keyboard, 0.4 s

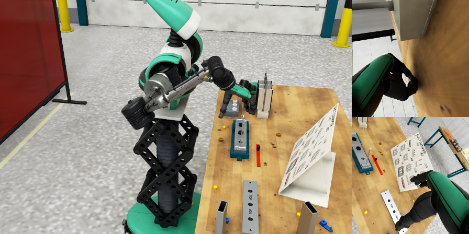R 217 630 1171, -2 100 0, 91 2 42, 96, tips 15 -12 123, 21 106 124, 4 106 125, -13 107 122, -28 104 102. L 473 996 2101, -13 58 80, -99 -1 -15, 5, tips 15 -32 124, 16 -60 125, 7 -45 63, -10 -43 56, -22 -41 51. Base. Camera 1012, 0 49 87, 100 0 0

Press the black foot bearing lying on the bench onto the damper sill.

L> x5
